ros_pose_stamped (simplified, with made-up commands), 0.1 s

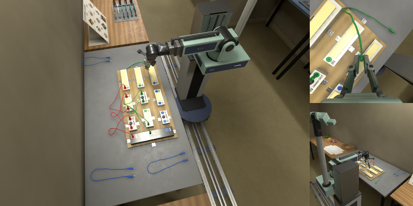R -13 -515 134, -33 -9 -94, -65 74 16, 12. Base. Camera 881 -663 1096, -50 12 -86, 22 98 0
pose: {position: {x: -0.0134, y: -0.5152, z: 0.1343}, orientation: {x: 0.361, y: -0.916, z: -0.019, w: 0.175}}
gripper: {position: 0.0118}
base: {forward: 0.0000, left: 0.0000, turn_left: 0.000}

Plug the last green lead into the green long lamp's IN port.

pose: {position: {x: 0.0371, y: -0.5277, z: 0.1373}, orientation: {x: 0.302, y: -0.915, z: 0.028, w: 0.267}}
gripper: {position: 0.0000}
